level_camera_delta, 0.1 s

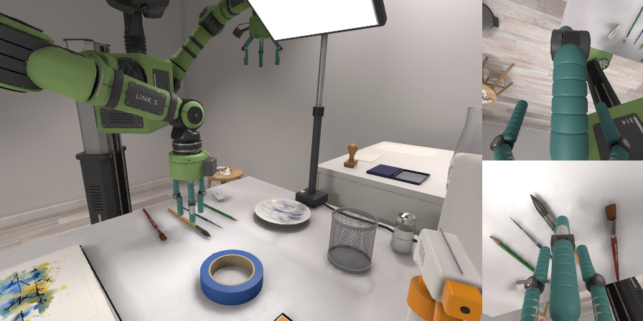R -118 283 554, 0 100 0, -69 0 -72, 41. L 67 -68 916, 0 100 0, -4 0 -100, 102. Camera 336, 0 27 96, 100 0 0

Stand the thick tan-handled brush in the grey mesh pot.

R499505507500505500500 L500500501500500500500
